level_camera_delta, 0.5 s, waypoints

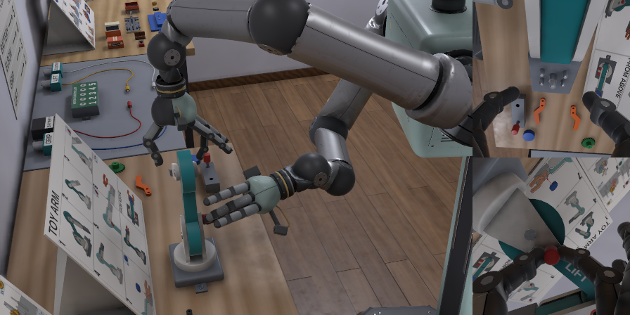R -84 758 990, -89 17 -41, 19 -71 -68, 10, tips 0 -15 143, 23 78 145, 0 13 146, -23 78 145. L -152 696 1126, 1 100 -4, -98 1 -21, 70, tips 0 44 143, 23 -102 129, 0 -43 145, -23 -103 129. Base. Camera 876, -2 53 85, 100 4 0

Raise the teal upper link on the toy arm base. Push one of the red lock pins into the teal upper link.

R498500500500500500502t500499500i500501500m500501500r500501500 L500524499500500500500t500500500i500500500m500500499r500500500 B500500500
